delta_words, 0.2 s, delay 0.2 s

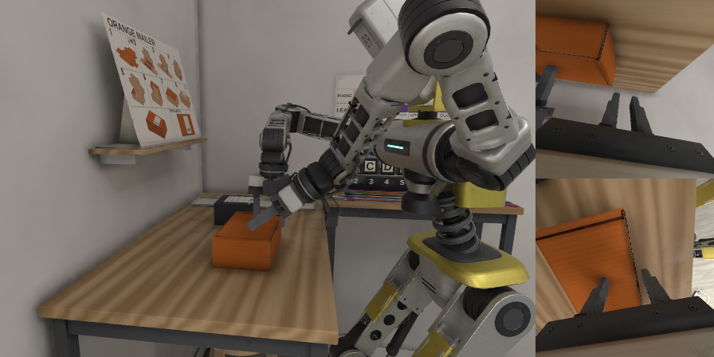R 7 265 830, -4 100 0, 99 4 -15, 57. L -22 215 666, -76 62 21, -30 -3 -95, 19. Base. Camera 349, 0 18 98, 100 -1 0

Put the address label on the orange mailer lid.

R left 7 up 38 away 21 tipnear 3 cw 4 tipright 3 close 10 L left 14 up 7 near 1 tipnear 8 cw 15 tipright 5 open 3 B500500500
